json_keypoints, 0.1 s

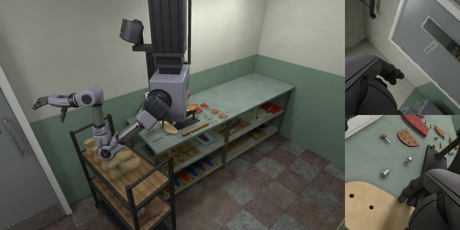R 185 -625 28, 8 9 -99, -78 -62 -11, 67, tips 14 6 125, 24 85 126, 5 91 125, -12 43 56, -28 39 51. L 513 339 734, 63 20 -75, -77 -1 -64, 96, tips 15 12 123, 26 -105 124, 5 -106 125, -16 -106 122, -40 -102 103. Base. Camera -204 1058 1232, 16 -83 -54, -98 -17 -3
{"right": {"points": [175.8, -635.7, 146.7, 218.6, -598.4, 32.5, 151.2, -652.3, 22.6], "thumb": [14.4, 5.8, 125.0], "index": [23.9, 84.5, 126.0], "middle": [5.0, 90.7, 125.3], "ring": [-11.8, 42.6, 55.8], "little": [-27.6, 39.3, 51.3]}, "left": {"points": [438.3, 314.9, 823.9, 468.9, 338.8, 696.4, 557.9, 340.1, 770.8], "thumb": [15.0, 12.0, 123.1], "index": [25.9, -105.4, 124.4], "middle": [5.0, -106.2, 125.3], "ring": [-16.1, -106.3, 121.7], "little": [-39.7, -102.0, 103.2]}, "base": [0.0, 0.0, 0.000]}

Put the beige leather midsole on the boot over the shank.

{"right": {"points": [181.5, -636.4, 160.6, 217.7, -602.6, 45.5, 162.9, -649.0, 37.3], "thumb": [16.0, 31.8, 122.7], "index": [23.2, 75.9, 125.7], "middle": [5.0, 76.3, 124.0], "ring": [-11.6, 42.7, 55.7], "little": [-27.3, 39.4, 51.2]}, "left": {"points": [438.5, 314.7, 823.6, 469.2, 338.6, 696.1, 558.1, 339.9, 770.5]}, "base": [-0.1, -0.1, 0.000]}
